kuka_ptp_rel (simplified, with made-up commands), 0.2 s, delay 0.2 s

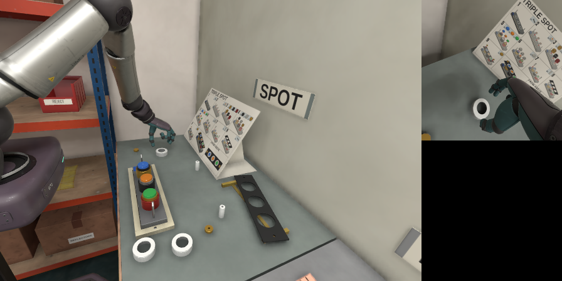R joints -19 50 35 105 77 -42 -64, 467 341 63, 0 0 -100, 99 17 0, 62, tips 15 8 124, 24 85 125, 7 85 125, -10 40 66, -21 39 60. Torso joints 702. Base. Camera 320 -479 472, 40 81 -43, 91 -40 7

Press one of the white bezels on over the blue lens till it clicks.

PTP_REL {A1 -0.69, A2 2.65, A3 -1.06, A4 -0.63, A5 -3.28, A6 -0.19, A7 2.89}
GRIP(54.6)
SET_thumb({thumb_x -0.1, thumb_y 5.0, thumb_z 0.0})
SET_index({index_x -1.0, index_y -5.2, index_z 0.0})
SET_middle({middle_x 0.0, middle_y -5.0, middle_z 0.0})
